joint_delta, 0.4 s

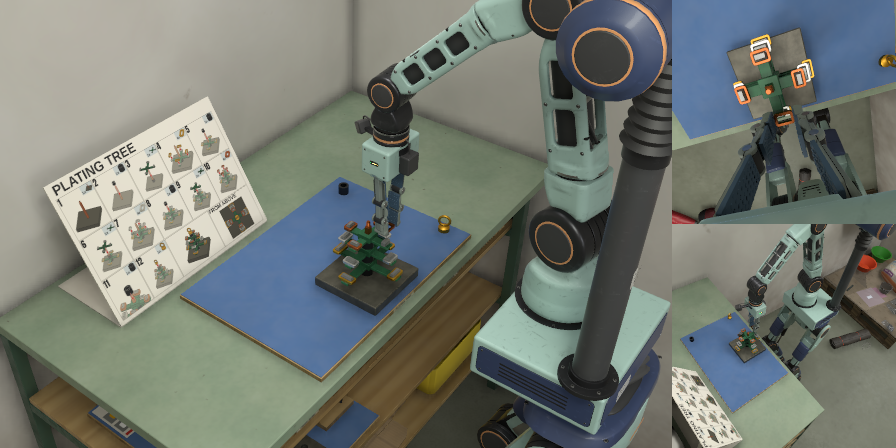R joints 13 8 12 127 -3 45 3, 386 -9 180, 0 -1 -100, -3 -100 1, 25. Torso joints 378. Base. Camera -315 1052 1156, 48 -62 -61, -79 -61 0

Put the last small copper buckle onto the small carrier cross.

R493509505509502486502494 B500500500
